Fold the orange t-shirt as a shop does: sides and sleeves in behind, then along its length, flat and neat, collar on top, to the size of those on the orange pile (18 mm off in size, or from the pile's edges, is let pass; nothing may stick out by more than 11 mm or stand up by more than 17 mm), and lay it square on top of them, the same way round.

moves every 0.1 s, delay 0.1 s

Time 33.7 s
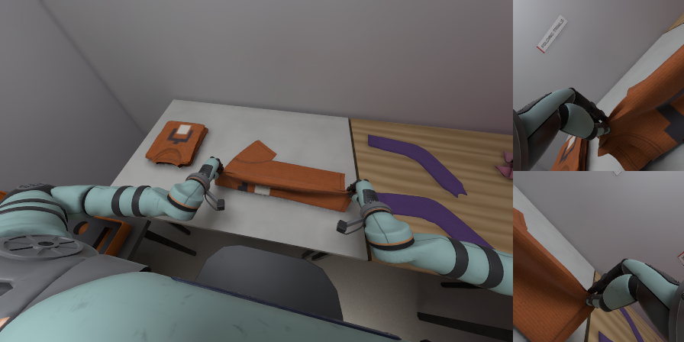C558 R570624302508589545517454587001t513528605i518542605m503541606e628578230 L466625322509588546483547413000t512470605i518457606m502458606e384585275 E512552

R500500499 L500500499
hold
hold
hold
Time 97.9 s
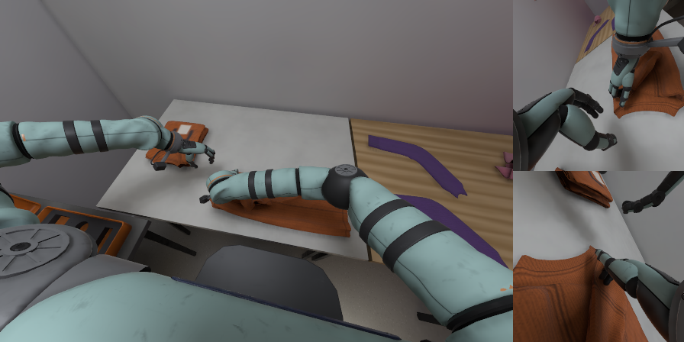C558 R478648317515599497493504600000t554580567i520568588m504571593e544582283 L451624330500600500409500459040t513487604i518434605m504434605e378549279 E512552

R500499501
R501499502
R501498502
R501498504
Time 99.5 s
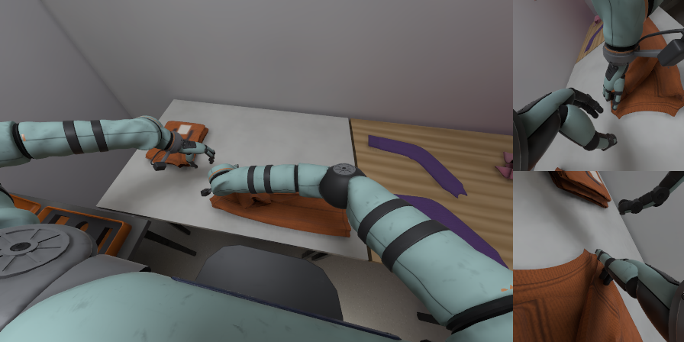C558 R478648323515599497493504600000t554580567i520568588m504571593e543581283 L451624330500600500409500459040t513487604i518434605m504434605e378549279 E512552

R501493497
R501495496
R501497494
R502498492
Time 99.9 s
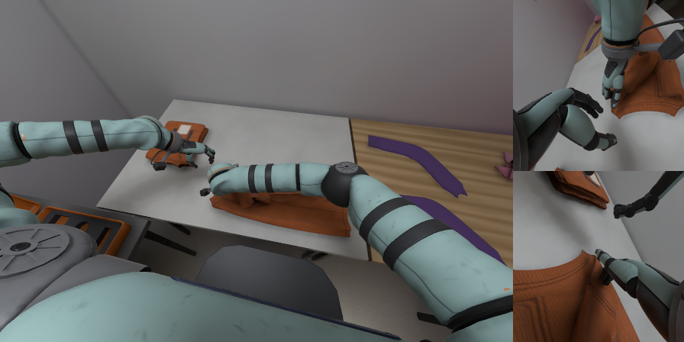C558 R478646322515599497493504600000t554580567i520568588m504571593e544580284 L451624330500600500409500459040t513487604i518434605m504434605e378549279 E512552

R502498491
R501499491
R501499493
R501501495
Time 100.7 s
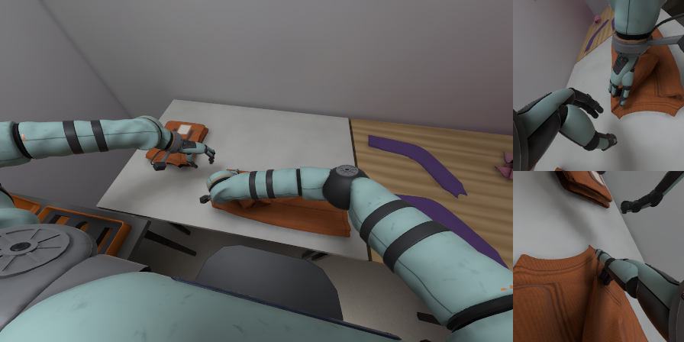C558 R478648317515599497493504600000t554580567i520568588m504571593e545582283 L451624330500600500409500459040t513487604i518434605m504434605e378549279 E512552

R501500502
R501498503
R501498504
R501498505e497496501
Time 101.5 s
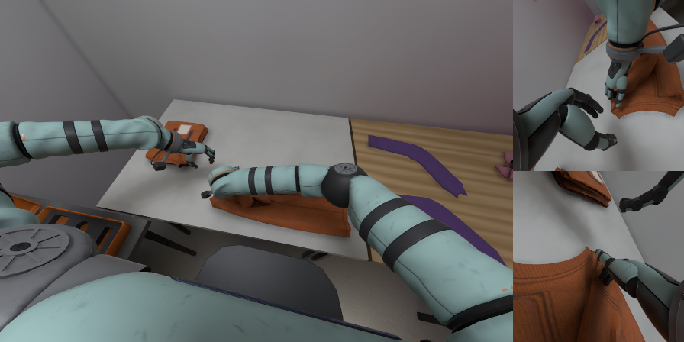C558 R478648321515599497493504600000t554580567i520568588m504571593e544581283 L451624330500600500409500459040t513487604i518434605m504434605e378549279 E512552

R501498505
R501498505
R501498505
R500498505
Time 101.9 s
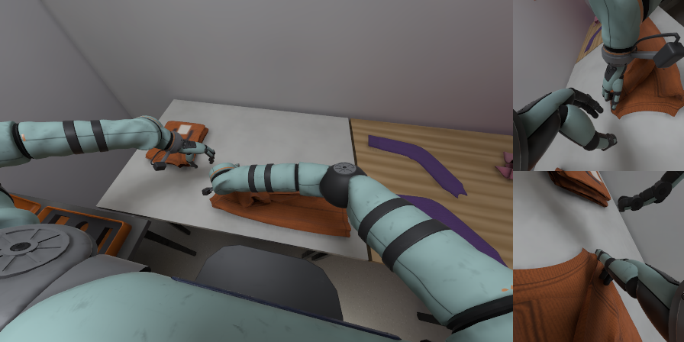C558 R479648324515599497493504600000t554580567i520568588m504571593e543580283 L451624330500600500409500459040t513487604i518434605m504434605e378549279 E512552

R500499505
R501499504
R502498503
R501498502
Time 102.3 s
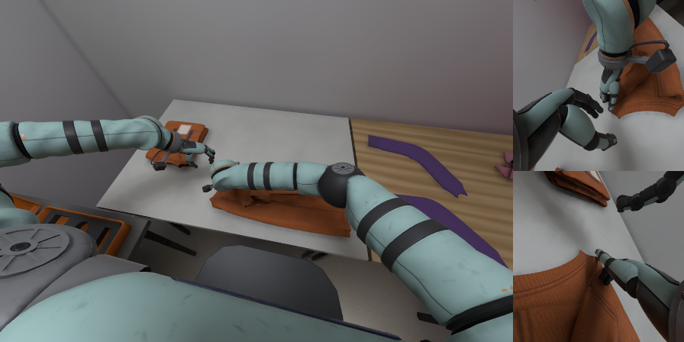C558 R478648326515599497493504600000t554580567i520568588m504571593e542580283 L451624330500600500409500459040t513487604i518434605m504434605e378549279 E512552

R501498501
R501498500
hold
hold
R501494499
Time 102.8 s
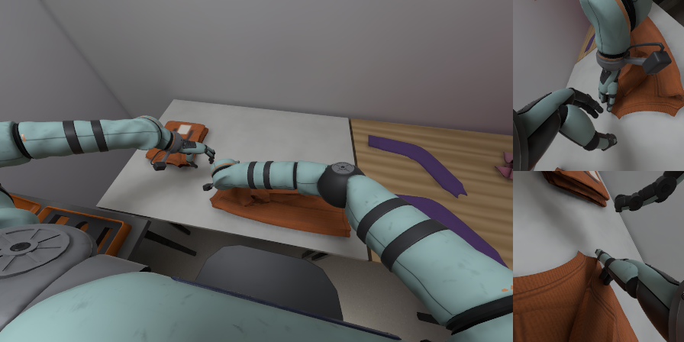C558 R478648327515599497493504600000t554580567i520568588m504571593e542580283 L451624330500600500409500459040t513487604i518434605m504434605e378549279 E512552

R501490499
R501486499
R501483499
R503482499500497501500
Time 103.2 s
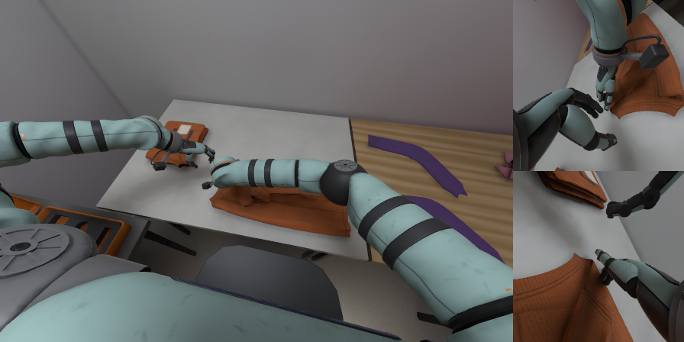C558 R479646327515599497493504600000t554580567i520568588m504571593e543579284 L451624330500600500409500459040t513487604i518434605m504434605e378549279 E512552

R508481500500493502500
R516479499499491502500
R525478498499490503500
R531480498499489503500e544486506
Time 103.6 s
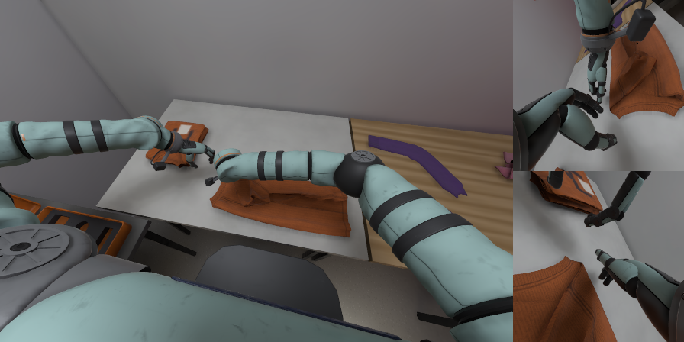C558 R482637328513599498485504599000t554580567i520568588m504571593e551575287 L451624330500600500409500459040t513487604i518434605m504434605e379549279 E512552

R534483497499489503500e545486503
R534487496499489503500
R532491496499489502500
R531494496499489502500
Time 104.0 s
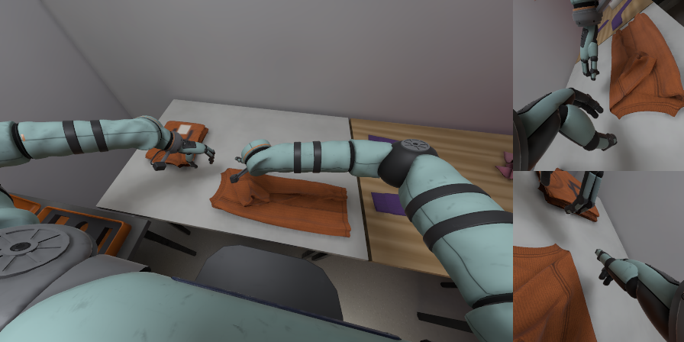C558 R495630327508600499468503595000t554580567i520568588m504571593e571569288 L451624329500600500409500459040t513487604i518434605m504434605e378549279 E512552

R532495496499490502500
R533495496499490501500
R534496496499490501500
R534497495499490502500
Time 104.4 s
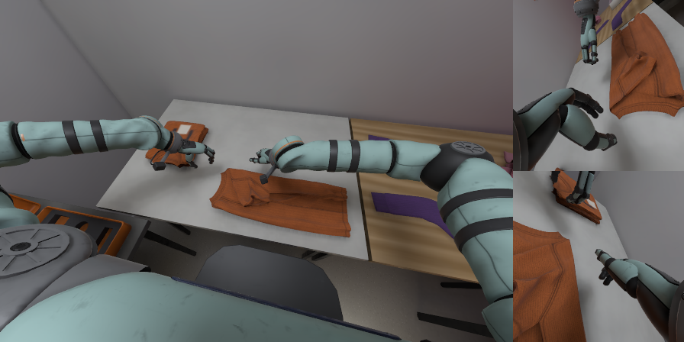C558 R507628326506600500455503589000t554580567i520568588m504571593e588567284 L451624329500600500409500459040t513487604i518434605m504434605e378549279 E512552

R534497494499490502500
R535496494500490502500
R536497494500489502500
R536498494499490501500
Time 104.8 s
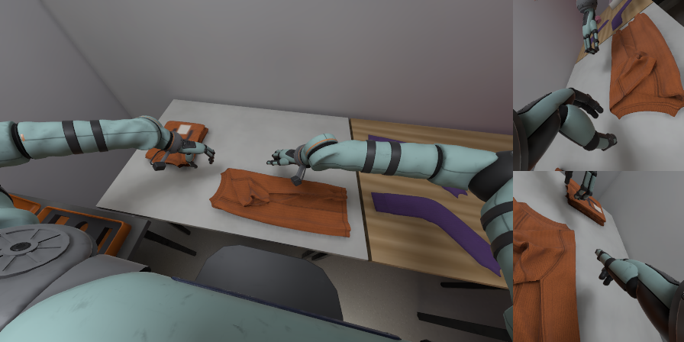C558 R524627324503600501439501580000t554580567i520568588m504571593e603564276 L450624329500600500409500459040t513487604i518434605m504434605e378549279 E512552

R535498494499491501500e522483483
R530498495500492502500
R525498496500493501500
R519498496499495501500
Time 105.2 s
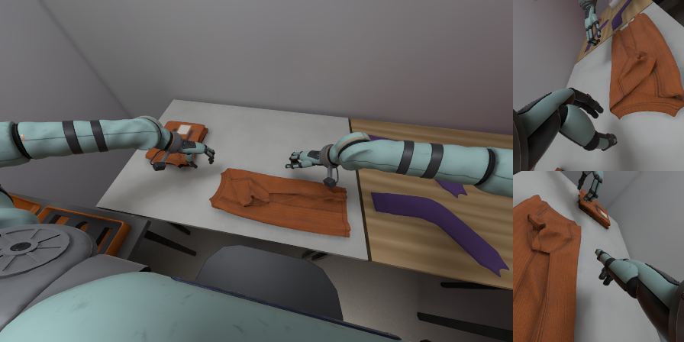C558 R538626322501600501429500570000t554580567i520568588m504571593e614558268 L450624330500600500409500459040t513487604i518434605m504434605e378549279 E512552

R514498497499497501500
R507499498
hold
hold
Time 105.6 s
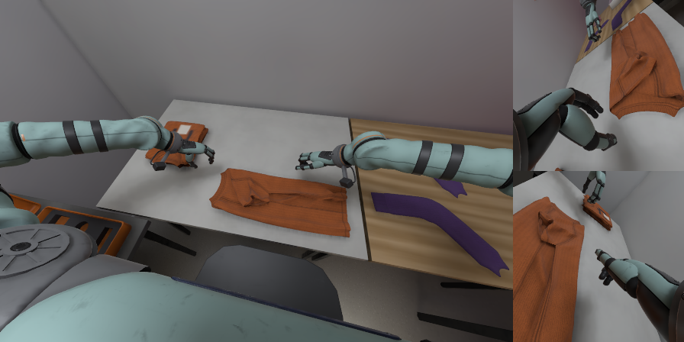C558 R545626321499600500425499566000t554580567i520568588m504571593e617555264 L450624330500600500409500459040t513487604i518434605m504434605e378549279 E512552

hold
hold
L502498498500501500500
L505498498500503500500
L509499497500505499500
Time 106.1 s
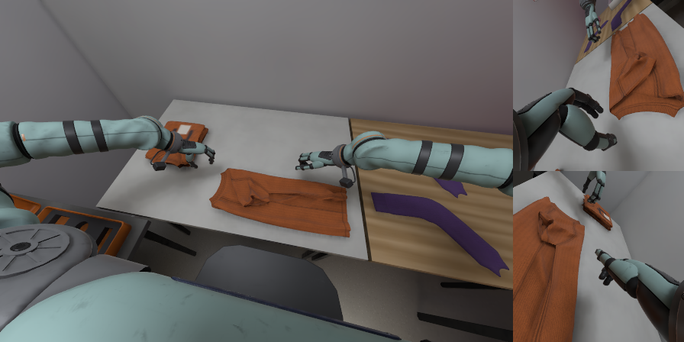C558 R545626321500600500425500566000t554580567i520568588m504571593e617555264 L451624329500600500408500461040t513487604i518434605m504434605e378549279 E512552

L511500496500506499500
L513501496500507499500
L515502496500508499500
L515503495500508499500
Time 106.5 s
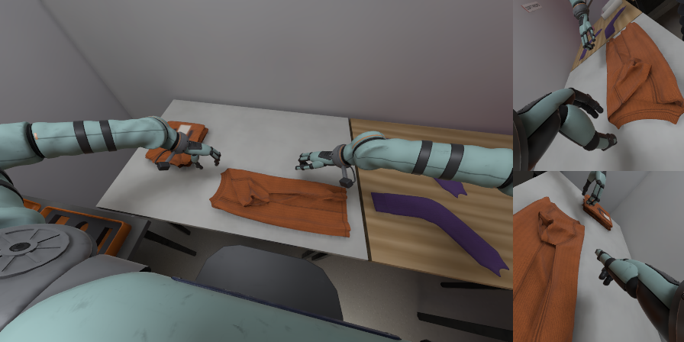C558 R545626321500600500425500566000t554580567i520568588m504571593e617555264 L456625328501600500405501470040t513487604i518434605m504434605e379552282 E512552

L515504495500508499500
L516504495501509499500
L516505494501509499500
L516505494500508499500
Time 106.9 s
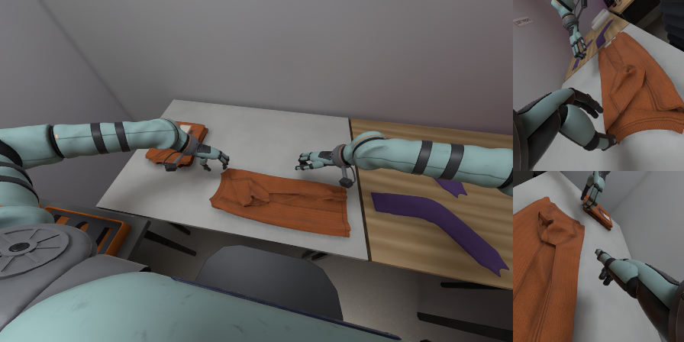C558 R545626321500600500425500566000t554580567i520568588m504571593e617555264 L463627327503600500402503483040t513487604i518434605m504434605e382557285 E512552

L517506495500508499500
L517507495500508499500e511510511
L517507494500508499500
L519507494500508499500
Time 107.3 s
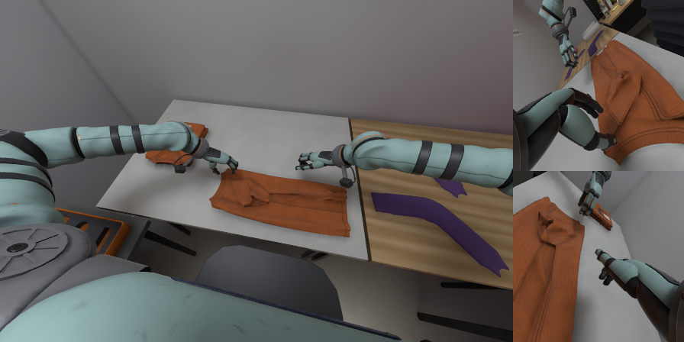C558 R545626321500600500425500566000t554580567i520568588m504571593e617555264 L470631325504600499400504495040t513487604i518434605m504434605e387562290 E512552

L520509492500507499500
L520512493501506499500
L518514493501506499500
L512514495500505499500
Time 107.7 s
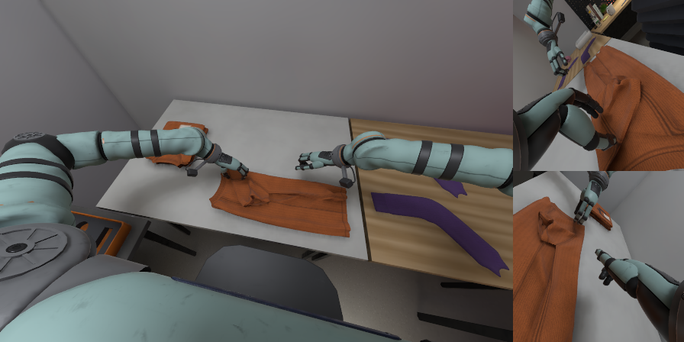C558 R545626321500600500425500566000t554580567i520568588m504571593e617555264 L479636322506600499400506506040t513487604i518434605m504434605e392568294 E512552

L506513497500504499500
L502512498
L500510499
L500508499
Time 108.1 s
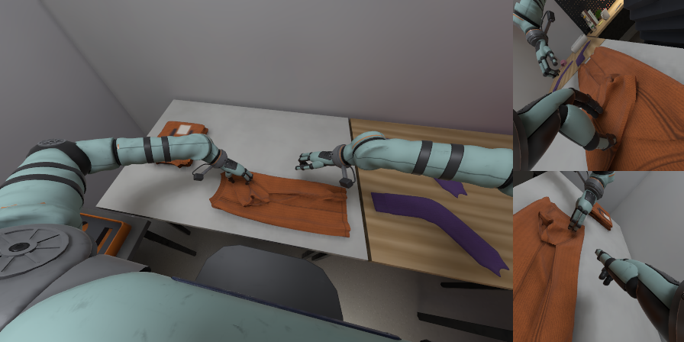C558 R545626321499600500425500566000t554580567i520568588m504571593e617555264 L481643321507600499401507511040t513487604i518434605m504434605e396573295 E512552

L500506499
L500503500501501500500
L500500501501503500500
L500499502500505500500t499500500
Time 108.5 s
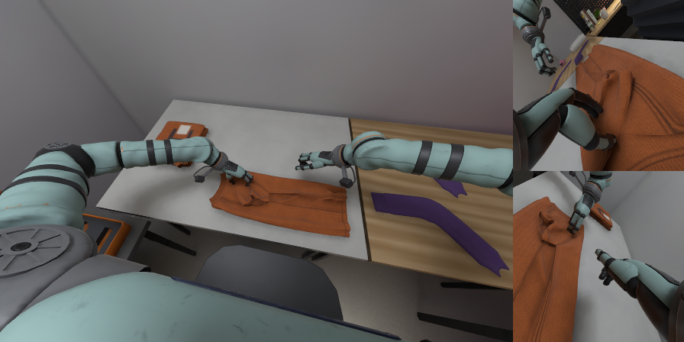C558 R545626321499600500425500566000t554580567i520568588m504571593e617555264 L481645321507600499401507512040t513487604i518434605m504434605e396576295 E512552

L500499503500506500500
L500499504501506500500
L500499504501507500500
L500498504501507500500
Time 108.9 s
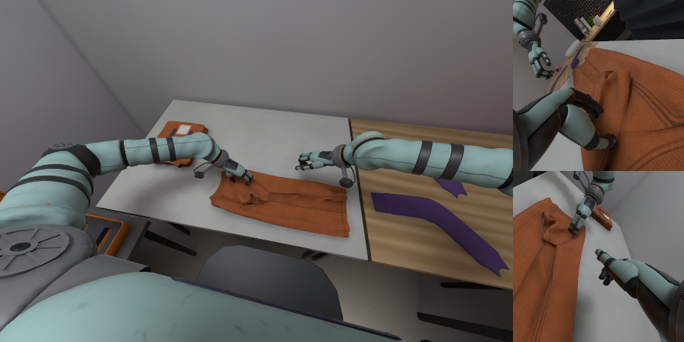C558 R545626321499600500425500566000t554580567i520568588m504571593e617555264 L481645323507600499402507521040t513487604i518434605m504434605e398577296 E512552

L501498503501507500500
L501499503500507500500
L500499503500506500500
L500498503501506500500
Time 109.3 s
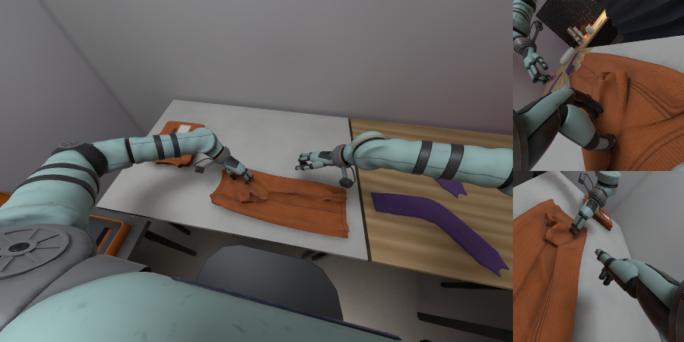C558 R545626321499600500425500566000t554580567i520568588m504571593e617555264 L482645325507600499405507532040t513487604i518434605m504434605e401578297 E512552

L499499504501507500500
L500499503500506500500
L500499502501505500500
L500499502501504500500
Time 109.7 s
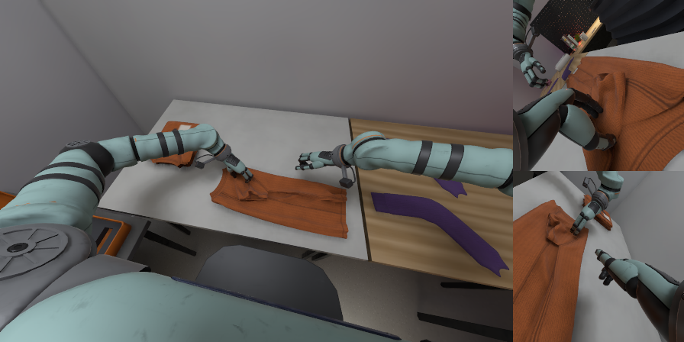C558 R545626321499600500425500566000t554580567i520568588m504571593e617555264 L482645327507600499409507540040t513487604i518434605m504434605e403578298 E512552

L500499501500503500500
hold
hold
hold
L500496499501499501500
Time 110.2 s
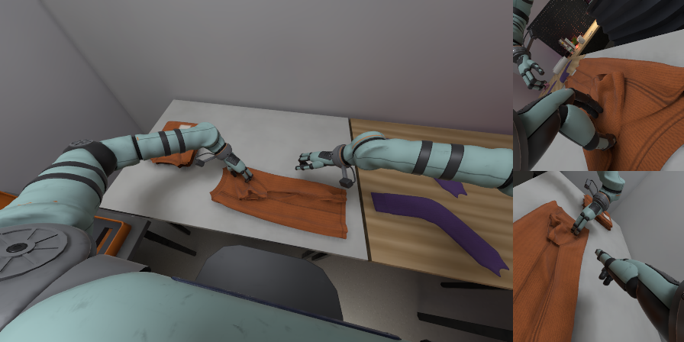C558 R545626321499600500425500566000t554580567i520568588m504571593e617555264 L481645327507600499410507544040t513487604i518434605m504434605e404579299 E512552

L500493499
L500490499500498502500
L500488498500496503500
L500487497501495504500
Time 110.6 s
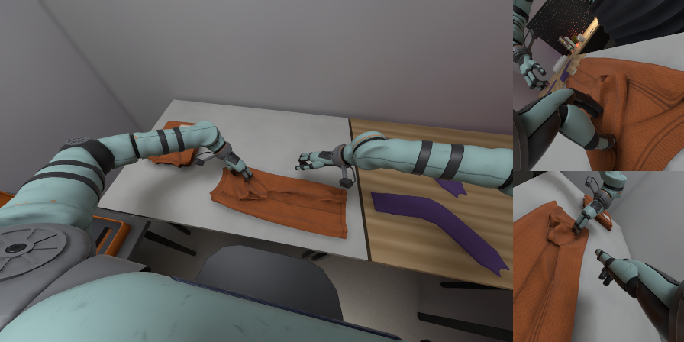C558 R545626321499600500425500566000t554580567i520568588m504571593e617555264 L481643327505600499409505542040t512487604i518434605m504434605e404577299 E512552

L500487495501495504500e497486504
L499489494501494504500
L500492493500494503500
L500493491500494503500
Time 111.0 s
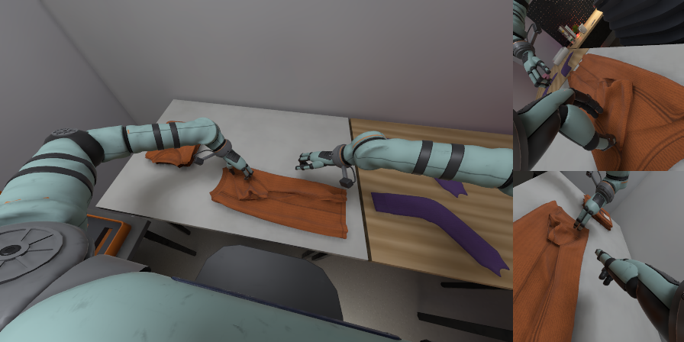C558 R544626321499600500425500566000t554580567i520568588m504571593e617555264 L481638326499600501406498534040t512487604i518434605m504434605e402571300 E512552

L499494488501493503500
L499495487501493503500
L500495486501494503500
L500496486501494503500
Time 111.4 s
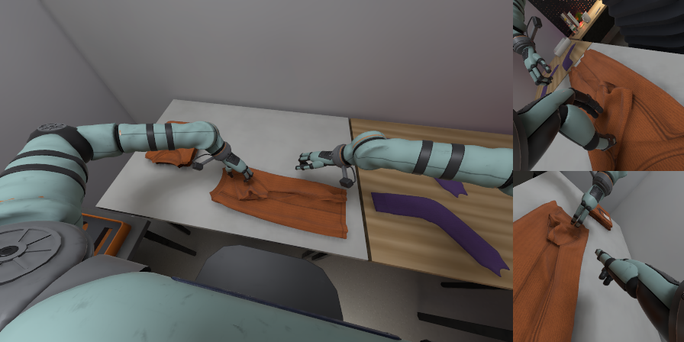C558 R545626321499600500425500566000t554580567i520568588m504571593e617555264 L481636321494600502403494524040t512487604i518434605m504434605e399567300 E512552

L500498486501493503500
L499499486501493503500
L499500485501493502500
L500502485501494501500
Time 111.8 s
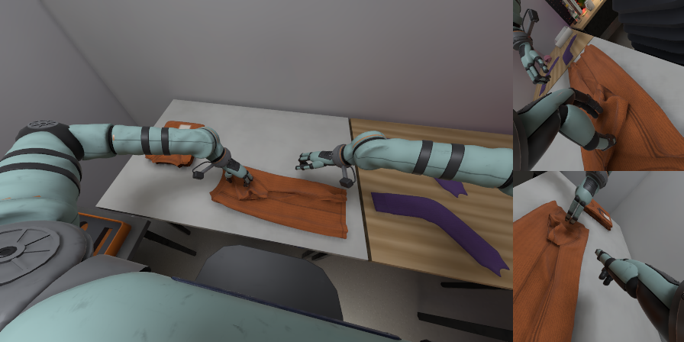C558 R544626321499600500425500566000t554580567i520568588m504571593e617555264 L480636316489599503402489514040t512487604i518434605m504434605e397565299 E512552

L500504486501494501500
L500505489501494502500
L500507492501495501500
L500509495500497500500
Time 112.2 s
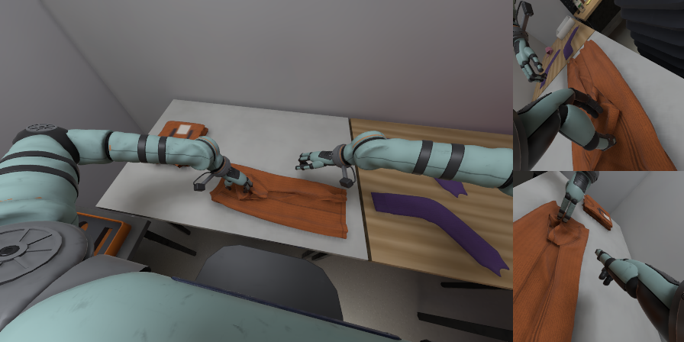C558 R545626321499600500425500566000t554580567i520568588m504571593e617555264 L480638310487599503401487504040t512487604i518434605m504434605e396566298 E512552

L500509497
L500508498
L499506499
L498503499
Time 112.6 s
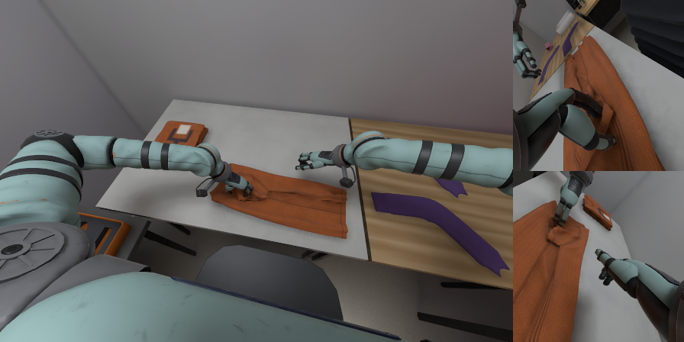C558 R545626321499600500425500566000t554580567i520568588m504571593e617555264 L480642309487599503401487502040t512487604i518434605m504434605e396570297 E512552

L498500499
L497499499
L495499499
L495499499
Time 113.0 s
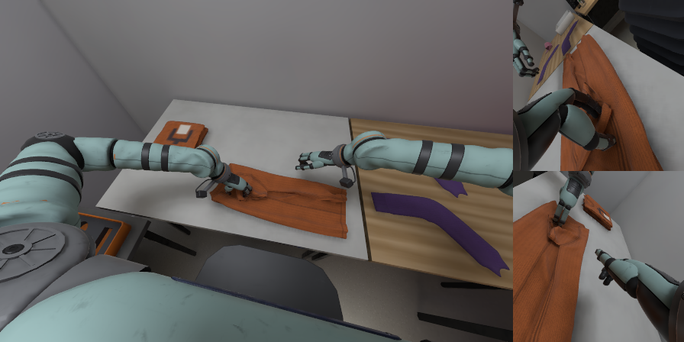C558 R544626321499600500425500566000t554580567i520568588m504571593e617555264 L479643309487599503401487502040t512487604i518434605m504434605e396570296 E512552

L495499499
L495499499
L495498499
L495498500
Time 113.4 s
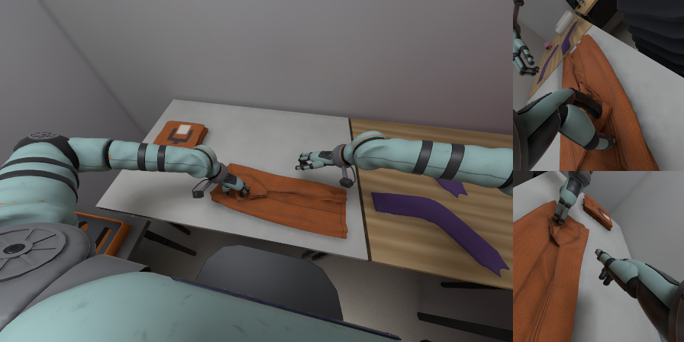C558 R545626321499600500425500566000t554580567i520568588m504571593e617555264 L477643309487599503401487502040t512487604i518434605m504434605e394569295 E512552

L495499500
L495499499
L496499499
L497499499
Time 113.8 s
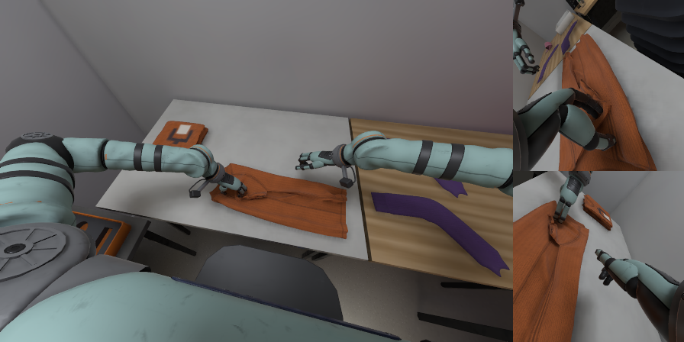C558 R545626321499600500425500566000t554580567i520568588m504571593e617555264 L475643309487599503401487502040t512487604i518434605m504434605e393568294 E512552

L498499499
L499498499
hold
hold
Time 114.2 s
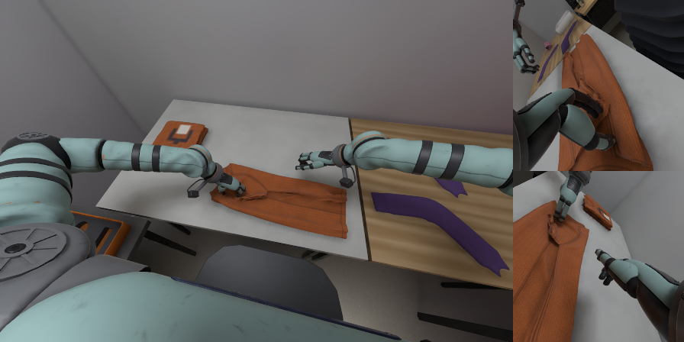C558 R545626321499600500425500566000t554580567i520568588m504571593e617555264 L474643309487599503401487502040t512487604i518434605m504434605e392568294 E512552

L500499499
hold
L500498499
L500495499
L499491499
L499487499
L500484500
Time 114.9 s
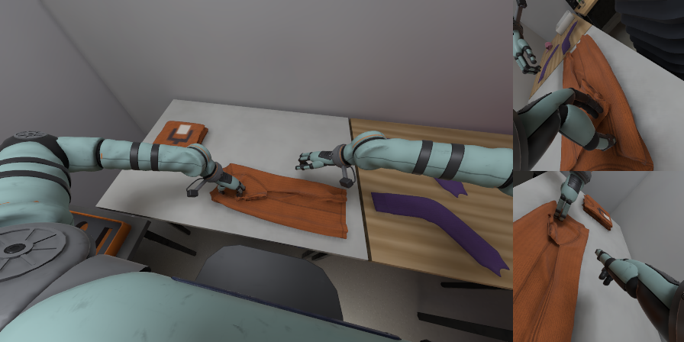C558 R545626321499600500425500566000t554580567i520568588m504571593e617555264 L474642309487599503401487502040t512487604i518434605m504434605e391566294 E512552

L501481502
L503477503500501499500e501484504
L507475508499502497500
L510474513499502497500
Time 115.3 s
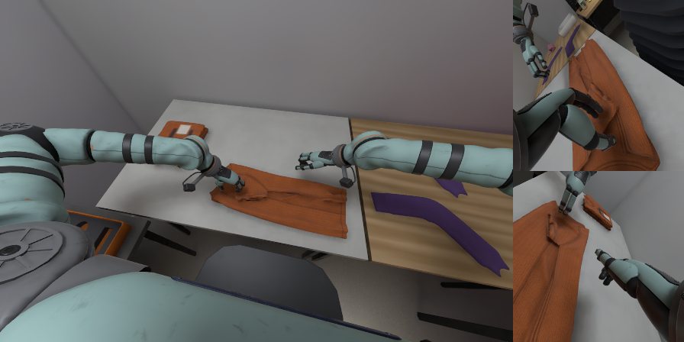C558 R545626321499600500425500566000t554580567i520568588m504571593e617555264 L474634310487599503401487502040t512487604i518434605m504434605e391561294 E512552

L514476515499501497500
L516479515499501497500
L517485514500502497500
L518489513500502497500
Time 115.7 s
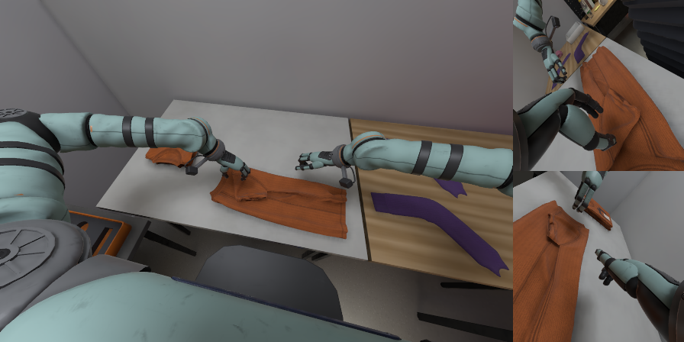C558 R545626321499600500425500566000t554580567i520568588m504571593e617555264 L480624317492600501400492505040t512487604i518434605m504434605e394557298 E512552

L520490511
L522491511500501498500
L525493510500502498500
L526493509500502498500
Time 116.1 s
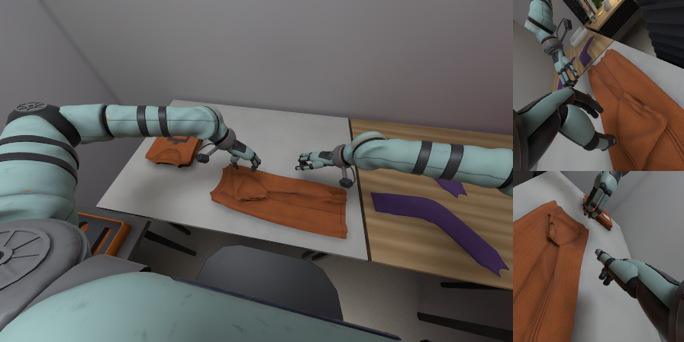C558 R545626321500600500425500566000t554580567i520568588m504571593e617555264 L489620323495600501400495507040t512487604i518434605m504434605e401558303 E512552

L527494509500501498500
L527495508500501498500
L524497506500501498500
L521497505
